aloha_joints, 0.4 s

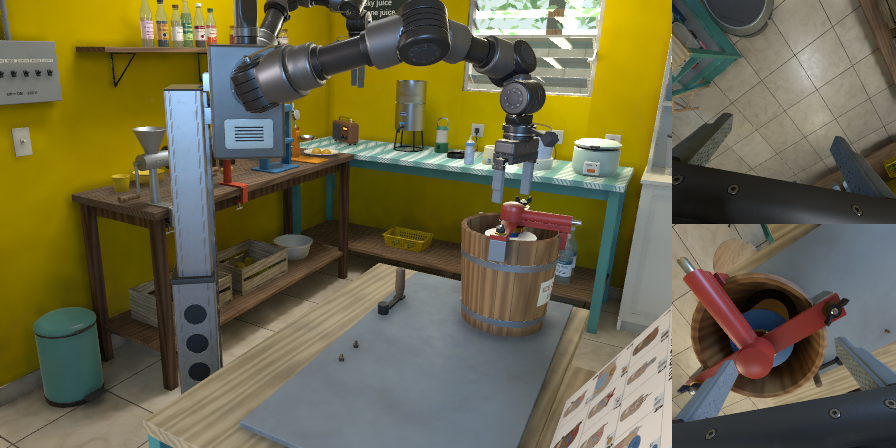R joints 113 34 -133 69 -69 29 -1, 615 -422 341, 0 0 -100, -83 -55 0, 110. L joints -20 139 20 101 -71 42 126, 448 475 527, 0 0 -100, 0 100 0, 110. Torso joints 939. Base. Camera 20 -1541 640, 17 94 -30, 99 -17 1
[-0.349, 2.418, 0.356, 1.764, -1.244, 0.736, 2.201, 1.00, 1.981, 0.592, -2.326, 1.197, -1.208, 0.504, -0.016, 1.00, 0.939, 0.000, 0.000, 0.000]

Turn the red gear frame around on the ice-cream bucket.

[-0.350, 2.417, 0.356, 1.766, -1.243, 0.734, 2.202, 1.00, 1.954, 0.523, -2.345, 1.138, -1.180, 0.540, -0.456, 1.00, 0.939, 0.000, 0.000, 0.000]
